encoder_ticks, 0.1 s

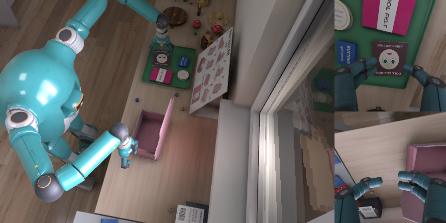R joints 108 71 -76 112 95 -85 -23, 487 -188 977, 13 0 -99, 3 100 1, 29, tips 0 -24 129, 12 23 131, -12 22 130. L joints 115 100 -114 95 106 -69 22, 445 501 891, 0 0 -100, -99 -16 0, 53, tips 0 35 139, 12 -36 141, -12 -36 141. Torso joints 434. Base. Camera 725 -656 2234, -10 50 -86, 97 24 3
3280,2856,1186,3318,3133,1081,1786,29,0,-24,129,12,23,131,-12,22,130,3354,3184,756,3127,3252,1267,2293,53,0,35,139,12,-36,141,-12,-36,141,434,0,0,2048

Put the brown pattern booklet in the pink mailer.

3279,2856,1186,3318,3133,1081,1786,29,0,-23,128,12,23,131,-12,22,130,3354,3184,756,3127,3252,1267,2293,122,0,74,145,12,-70,147,-12,-70,147,434,0,0,2048
